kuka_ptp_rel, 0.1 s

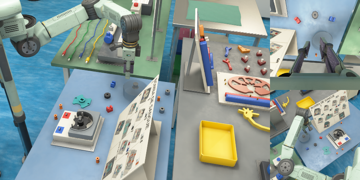R joints -5 106 75 95 72 103 120, 579 -354 163, -1 0 -100, 56 83 0, 31. Torso joints 616. Base. Camera 41 -1254 975, 41 63 -66, 86 -50 6

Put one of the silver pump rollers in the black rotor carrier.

PTP_REL {A1 2.49, A2 -0.68, A3 1.61, A4 -4.45, A5 1.53, A6 -0.64, A7 1.90}
